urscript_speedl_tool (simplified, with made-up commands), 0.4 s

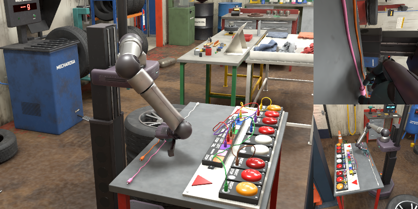R 28 752 1660, 20 64 74, -92 -14 37, 11, tips 11 28 124, 15 66 125, 7 44 74, -10 41 66, -22 39 60. Base. Camera 764, -1 33 94, 100 2 0

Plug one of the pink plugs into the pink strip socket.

speedl(in_tool([0.010, -0.003, 0.010, 0.00, 0.00, 0.00]), a=5)
rq_move(245)
set_thumb([-0.004, 0.017, -0.002])
set_index([0.001, -0.014, 0.000])
set_middle([0.000, 0.000, 0.000])
set_ring([0.000, 0.000, 0.000])
set_little([0.000, 0.000, 0.000])
set_base([0.000, 0.000, 0.000])
